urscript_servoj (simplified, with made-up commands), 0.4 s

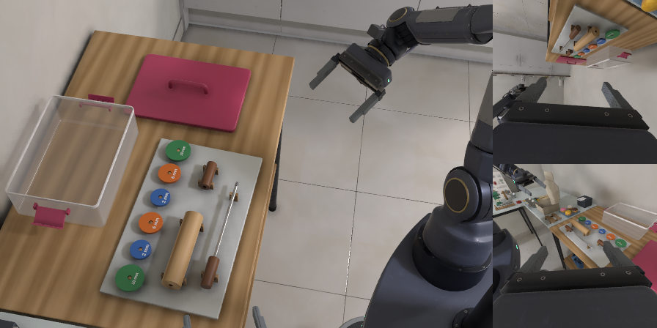R joints 45 10 6 107 49 80 51, 402 -282 277, 38 85 -38, 92 -39 4, 110. L joints 38 2 1 120 55 63 50, 400 256 258, 53 -71 -46, 82 57 7, 110. Torso joints 503. Base. Camera 188 613 1303, 25 -52 -81, -90 -43 0
right: servoj([0.7920, 0.1689, 0.1096, 1.8652, 0.8527, 1.3912, 0.8878])
right: rq_move(0)
left: servoj([0.6607, 0.0295, 0.0204, 2.0945, 0.9587, 1.0917, 0.8806])
left: rq_move(0)
set_torso([0.503])
set_base([0.000, 0.000, 0.0000])

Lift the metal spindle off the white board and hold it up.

right: servoj([0.7944, 0.1636, 0.1083, 1.8698, 0.8526, 1.3949, 0.8840])
left: servoj([0.6632, 0.0236, 0.0181, 2.0982, 0.9578, 1.0965, 0.8780])
set_base([0.069, -0.032, 0.1299])
